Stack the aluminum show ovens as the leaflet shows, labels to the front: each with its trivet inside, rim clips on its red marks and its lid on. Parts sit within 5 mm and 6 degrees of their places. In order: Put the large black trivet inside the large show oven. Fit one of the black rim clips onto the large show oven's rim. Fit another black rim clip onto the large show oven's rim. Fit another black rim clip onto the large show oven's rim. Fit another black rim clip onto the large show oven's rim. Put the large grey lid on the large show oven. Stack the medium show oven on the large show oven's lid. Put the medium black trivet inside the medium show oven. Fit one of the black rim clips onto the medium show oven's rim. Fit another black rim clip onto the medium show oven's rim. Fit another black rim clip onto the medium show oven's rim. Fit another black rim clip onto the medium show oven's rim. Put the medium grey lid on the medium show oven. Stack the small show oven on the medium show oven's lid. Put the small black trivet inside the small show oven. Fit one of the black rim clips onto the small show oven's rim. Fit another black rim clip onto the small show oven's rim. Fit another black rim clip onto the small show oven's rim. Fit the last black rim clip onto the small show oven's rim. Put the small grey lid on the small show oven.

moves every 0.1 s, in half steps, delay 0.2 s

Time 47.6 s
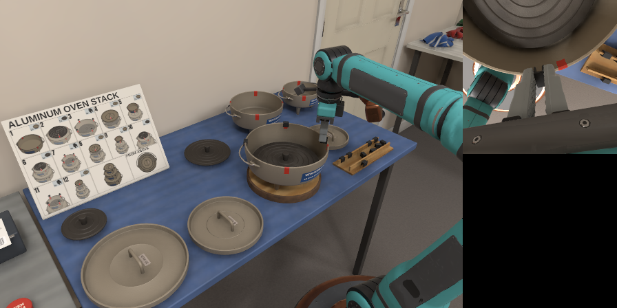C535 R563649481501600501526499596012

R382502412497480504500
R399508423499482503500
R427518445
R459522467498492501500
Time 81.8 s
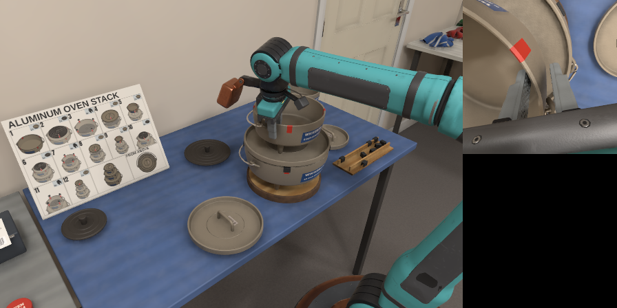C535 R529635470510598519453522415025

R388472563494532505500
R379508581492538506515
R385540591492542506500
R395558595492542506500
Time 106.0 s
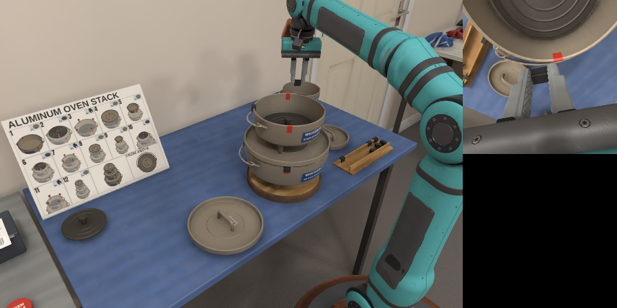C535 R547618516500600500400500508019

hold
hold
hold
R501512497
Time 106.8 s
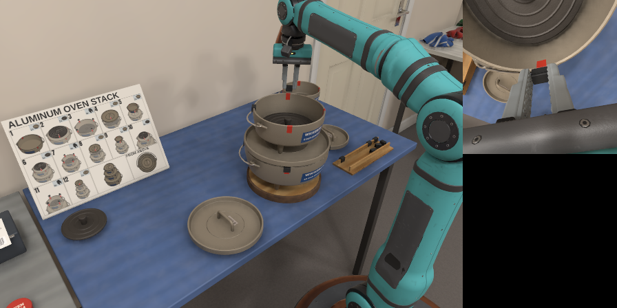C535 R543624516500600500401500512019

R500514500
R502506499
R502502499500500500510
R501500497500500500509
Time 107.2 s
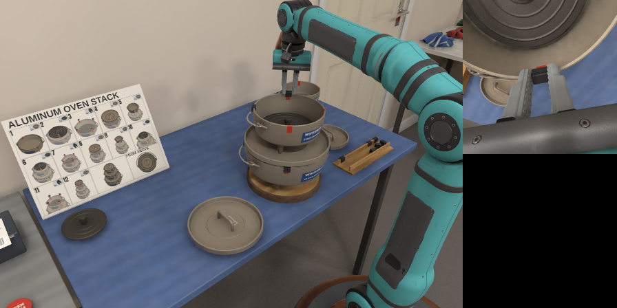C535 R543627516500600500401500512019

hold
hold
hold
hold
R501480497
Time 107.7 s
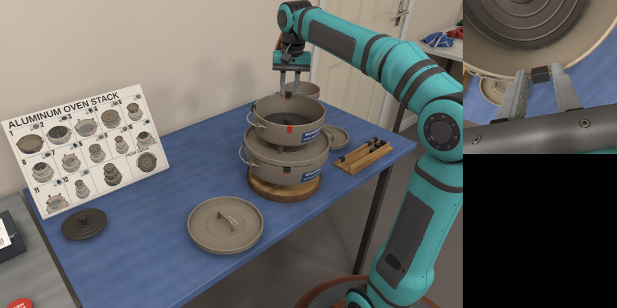C535 R543628516500600500401500512028

R509464500
R537456506500508500500
R575466516500516500500
R610498523500528500500
R629534529500532500492
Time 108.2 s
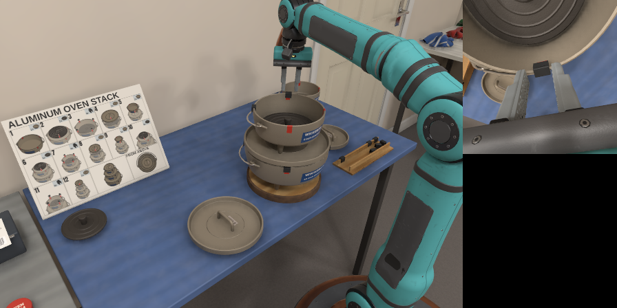C535 R545624517500600500401500512028

R635566528500536500500
R635584528499536498500
R632592528501536497500
R631594528501536497500
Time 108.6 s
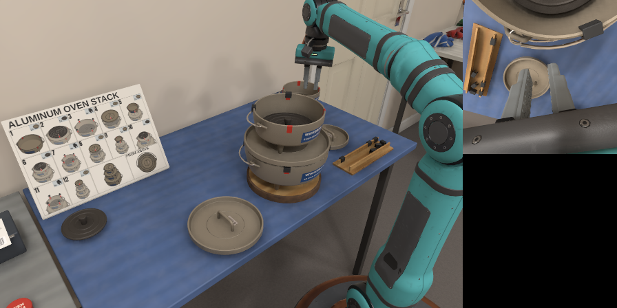C535 R561625521499600500404499526020

R628598528501536497500
R625600527501536497500
R623604526501534497500
R623606526502534499500
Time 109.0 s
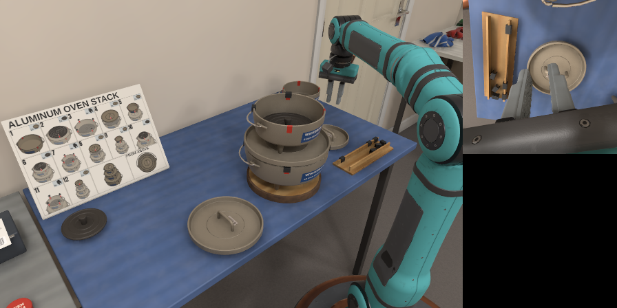C535 R585643527499600500412499548020

R621606527502534499500
R620606525501534497500
R613602524501532497500
R602596520501528497500
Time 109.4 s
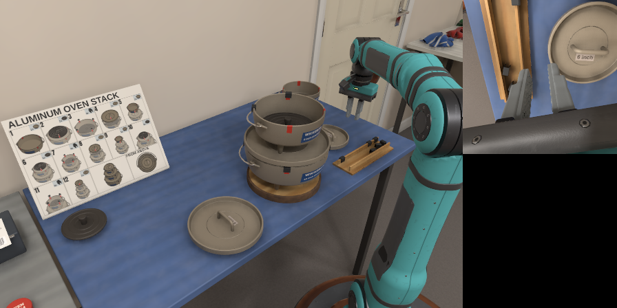C535 R603658531499600500422499563020

R574578514501520497500
R544560507501512497500
R519536502
hold
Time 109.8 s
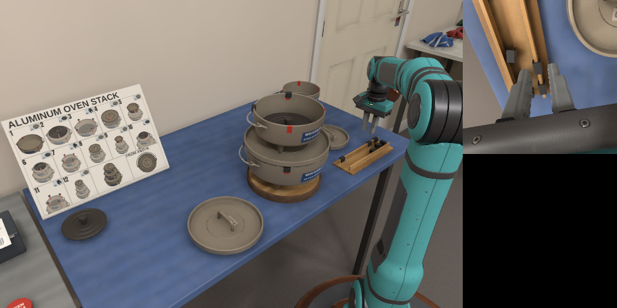C535 R622676536499600500436500577020

hold
R502498499500500500500
hold
hold
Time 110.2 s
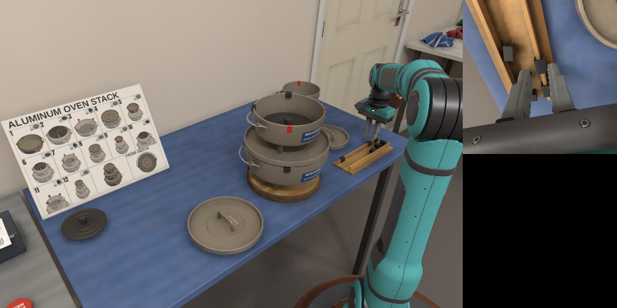C535 R625681537500600500438500578020

R501510497
R500522496500498500500
R500532496
R501530497
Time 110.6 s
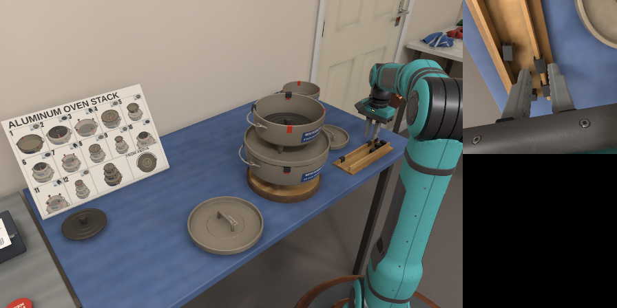C535 R625681537500600500438500578020

R501522497
R501514497
hold
hold
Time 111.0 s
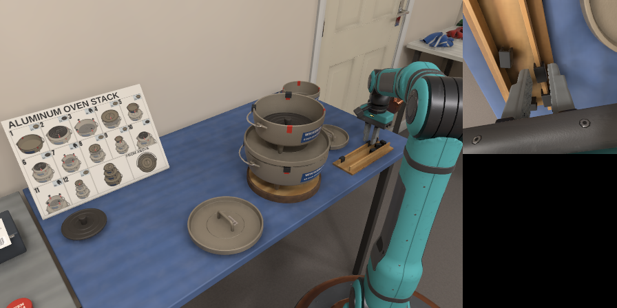C535 R625687537500600500437500578020

hold
R499498498501500502480
hold
hold
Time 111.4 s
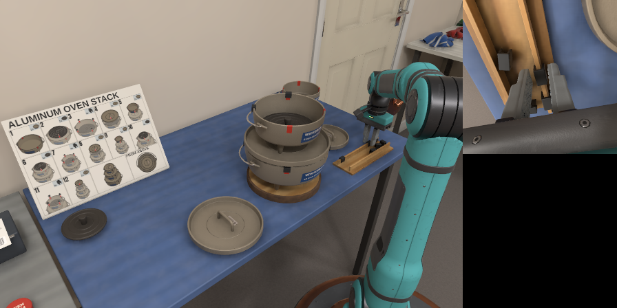C535 R625688537500600500437500578020

hold
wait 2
R501478497
R500456496
R495420489500502500500
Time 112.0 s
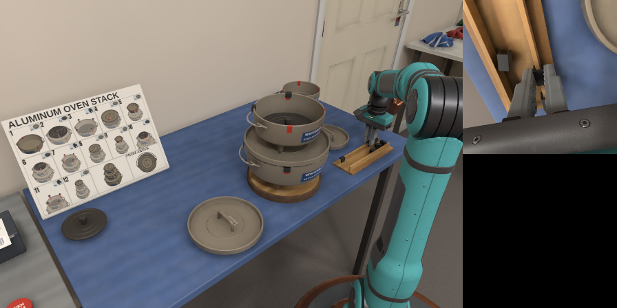C535 R624688537499600500437500578012

R486394476500506500500
R467378452500514500500
R446374429500520500500
R431378412500526500500
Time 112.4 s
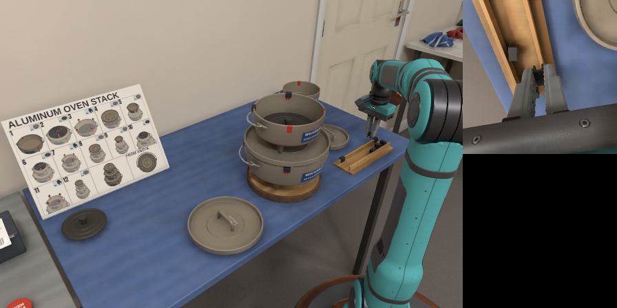C535 R623675535500600500438500579012

R423380404500526500500
R418386403498528501500
R413390403498528501500
R406396402498530501500
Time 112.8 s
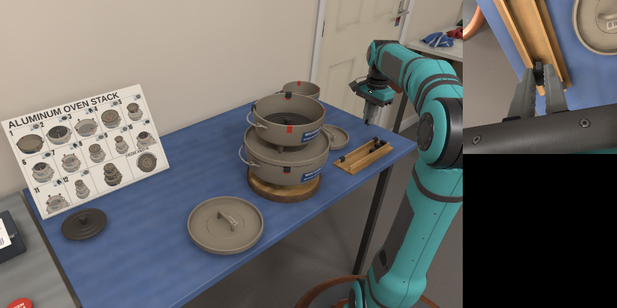C535 R612655521500600501450499587012

R402400402498530501500
R395406403498530501500
R391414403499530503500
R383422404499530503500
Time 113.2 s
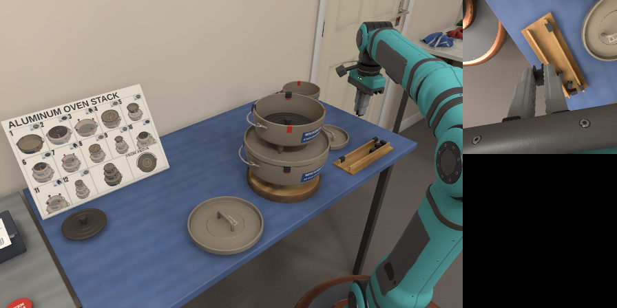C535 R599640507501600501464500593012

R379430406499530503500
R375440411498528501500
R375452415499528503500
R373462421499526503500
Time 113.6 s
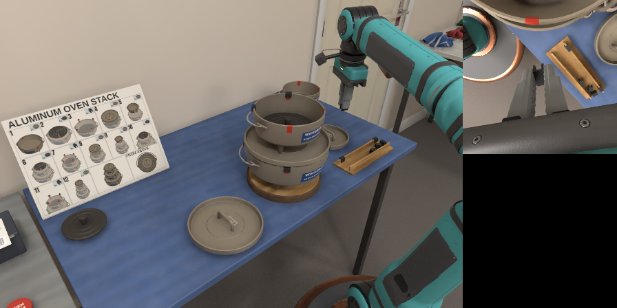C535 R577625489501600501483499599012

R373474425497526504500
R371484430497524504500
R369494436497524504500
R385506446497520504500
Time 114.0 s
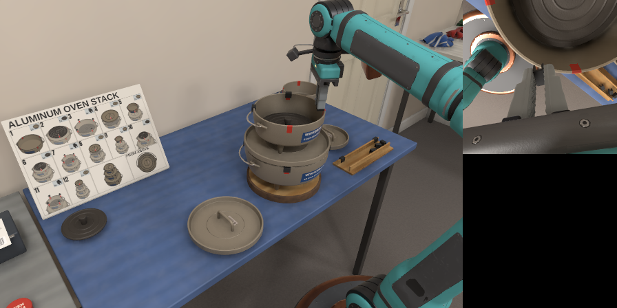C535 R556619475501600501499499600012

R419520463499514503500
R453524479
hold
R494508496
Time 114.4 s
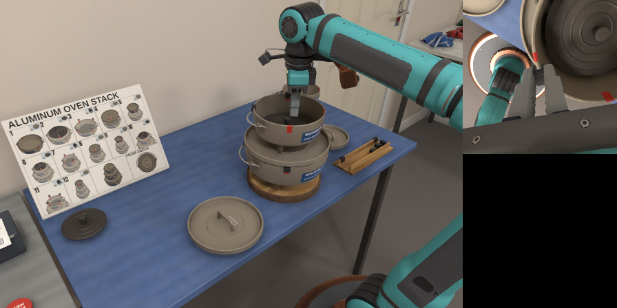C535 R539620467501600501510499600012

R499502498498500501500
hold
R502498499
R502500499
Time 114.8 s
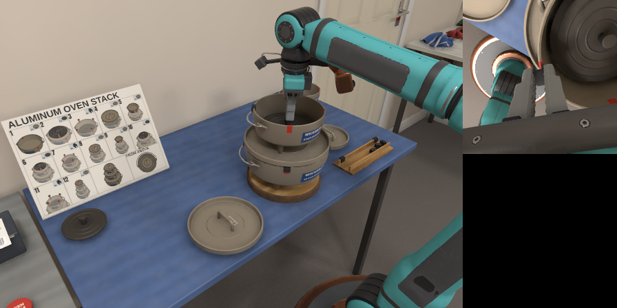C535 R537622466500600500510500599012

R503512501
R503526501
R503532501
R502530499
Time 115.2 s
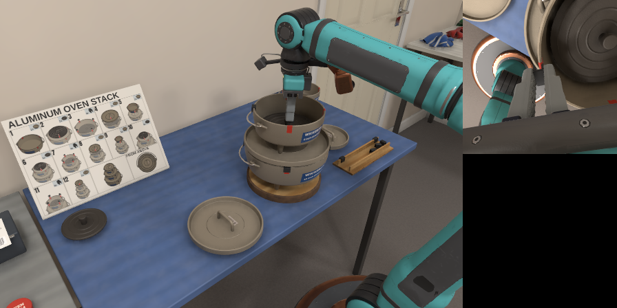C535 R537623466500600500510500599012

R502522499
R504516498
hold
R502502499500500500510
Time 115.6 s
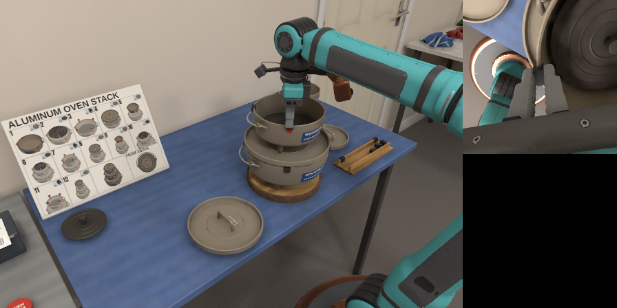C535 R537628466500600500510500599012

R501498497500500500509
hold
hold
R502498499
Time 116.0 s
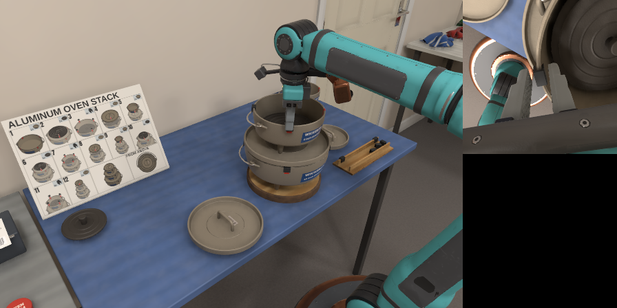C535 R537629466500600500510500599021

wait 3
R504482498
R510464502500496500500
R538452512500482500500
R573452526500468500500
